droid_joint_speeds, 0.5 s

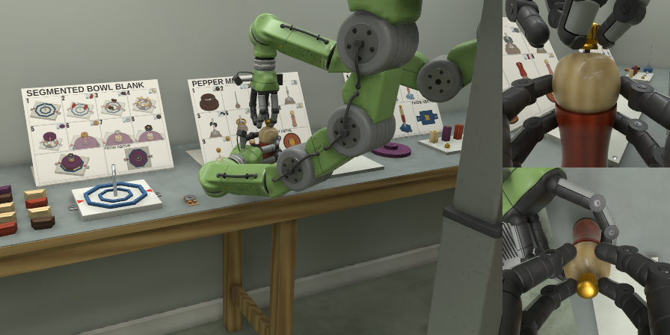R joints -28 46 44 15 48 -132 92, 605 82 193, 0 0 -100, 96 -27 0, 15, tips 18 -15 147, 18 16 146, -18 17 147, -18 -15 147. L joints 13 7 31 38 131 -100 15, 601 66 128, 37 -92 14, -93 -38 0, 49, tips 19 32 146, 18 -33 146, -18 -29 146, -18 29 146. Torso joints 710. Base. Camera -634 949 603, 78 -52 -34, -55 -83 2

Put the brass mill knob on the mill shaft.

[0.05, 0.07, -0.08, -0.02, -0.03, 0.04, 1.73, 0.88, 0.000, 0.000, 0.000, 0.000, 0.000, 0.000, 0.000, -0.002, -0.001, 0.000, 0.000, 0.000, 0.00, 0.01, 0.00, -0.01, 0.00, 0.00, -0.01, 0.73, 0.000, 0.000, 0.000, 0.000, 0.000, 0.000, 0.000, 0.000, 0.000, 0.000, 0.000, 0.000, 0.003, 0.000, 0.000, 0.000]
